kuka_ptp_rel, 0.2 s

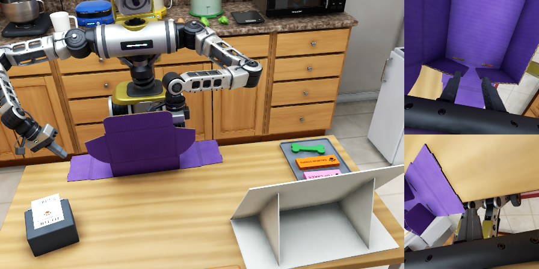R joints 50 85 -73 108 -63 59 -159, 337 -301 19, -1 58 -82, -23 -80 -56, 0. L joints 74 36 -77 113 -101 98 -15, 392 114 85, 1 0 -100, -100 -2 -1, 40. Torso joints 389. Base. Camera 1460 75 840, -81 10 -57, 13 99 -3

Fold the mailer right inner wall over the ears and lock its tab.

R: PTP_REL {A1 -1.97, A2 -2.44, A3 -1.21, A4 -1.14, A5 -1.73, A6 -2.97, A7 -0.17}
L: PTP_REL {A1 -0.64, A2 -0.66, A3 -0.55, A4 -0.68, A5 -0.75, A6 -0.57, A7 0.06}
L: GRIP(24.6)
